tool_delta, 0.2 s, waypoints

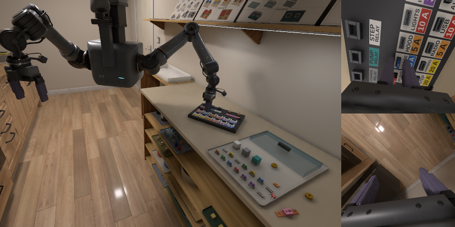R -536 292 635, 0 100 0, 99 0 -13, 94. L 281 523 1062, 0 100 0, -55 0 -83, 22. Base. Camera 572, 2 47 88, 100 -5 0

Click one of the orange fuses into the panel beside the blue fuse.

R500500500 L500500498
